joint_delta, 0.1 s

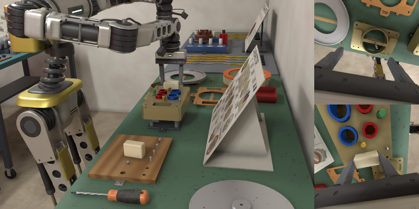R joints 79 -5 -88 71 -101 89 -14, 425 100 128, 0 0 -100, -100 -2 0, 59. L joints 109 77 -108 122 -86 88 -135, 355 323 213, 0 0 -100, 2 -100 0, 110. Torso joints 471. Base. Camera 693 -1163 529, -24 90 -36, 97 24 -4

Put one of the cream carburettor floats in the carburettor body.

R496500496498496495499496 B500500500
